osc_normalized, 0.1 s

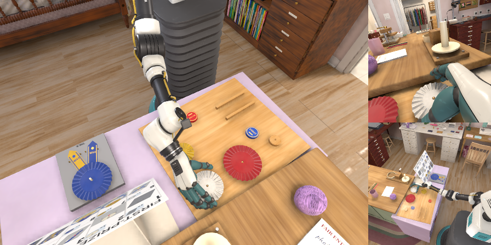R 735 -323 38, 49 60 -63, 84 -51 18, 96, tips 15 -14 122, 21 107 123, 4 107 124, -12 107 120, -28 106 101. Base. Camera 883 -484 693, -49 26 -84, 49 87 -2

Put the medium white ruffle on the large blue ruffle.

[0.000, 0.000, 0.000, 0.000, 0.000, 0.000, -0.85, 0.000, 0.015, 0.001, 0.000, -0.008, -0.001, 0.000, -0.009, 0.000, 0.000, -0.013, 0.003, 0.000, 0.000, 0.000, 0.000, 0.000, 0.000]
